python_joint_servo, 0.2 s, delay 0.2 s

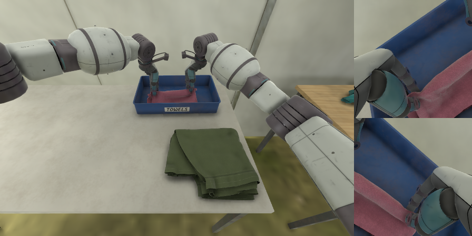R joints 98 20 -56 64 56 -85 22, 917 -79 75, -33 -1 -94, 91 24 -33, 0, tips 25 51 151, 31 72 155, 6 69 153. L joints 122 30 -101 74 81 -69 50, 888 125 75, -34 -1 -94, -94 -4 34, 3, tips 21 -47 153, 31 -71 154, 5 -70 154. Torso joints 393. Base. Head 0 46. Camera 230 0 545, 70 0 -72, 0 -100 0
right.servo_j([1.718, 0.344, -0.970, 1.120, 0.978, -1.483, 0.378])
right.gripper.move(0.000)
right.move_thumb(0.025, 0.051, 0.151)
right.move_index(0.031, 0.072, 0.155)
right.move_middle(0.006, 0.069, 0.153)
left.servo_j([2.121, 0.519, -1.762, 1.288, 1.406, -1.201, 0.868])
left.gripper.move(0.003)
left.move_thumb(0.021, -0.047, 0.153)
left.move_index(0.031, -0.071, 0.154)
left.move_middle(0.005, -0.070, 0.154)
torso.move(0.393)
base.move(0.000, 0.000, 0.000)
head.move(0.000, 0.801)

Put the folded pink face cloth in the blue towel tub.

right.servo_j([1.711, 0.331, -0.972, 1.075, 0.952, -1.422, 0.354])
right.move_thumb(0.024, 0.068, 0.144)
right.move_index(0.030, 0.056, 0.148)
right.move_middle(0.006, 0.064, 0.151)
left.servo_j([2.097, 0.496, -1.759, 1.241, 1.373, -1.157, 0.850])
left.gripper.move(0.000)
left.move_thumb(0.024, -0.070, 0.144)
left.move_index(0.030, -0.056, 0.149)
left.move_middle(0.006, -0.062, 0.151)
head.move(0.002, 0.801)
